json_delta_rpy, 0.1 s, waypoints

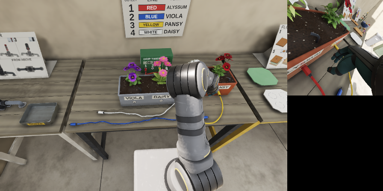R 471 -235 927, 13 11 -98, 22 -97 -8, 24, tips 12 21 105, 20 58 105, 5 58 105. Base. Head -3 53. Camera 13 155 1558, 60 -3 -80, -5 -100 0

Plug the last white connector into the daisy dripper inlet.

{"arm": {"position": {"x": -16.7, "y": 54.4, "z": -1.6}, "rotation": {"roll": -0.2, "pitch": 0.4, "yaw": 5.9}, "thumb": {"thumb_x": 0.2, "thumb_y": 0.1, "thumb_z": 0.0}, "index": {"index_x": 0.3, "index_y": -0.6, "index_z": 0.0}, "middle": {"middle_x": 0.0, "middle_y": -0.4, "middle_z": 0.0}}, "base": {"forward": -0.7, "left": -0.4, "turn_left": 0.0}, "head": {"pan": -0.5, "tilt": -0.4}}
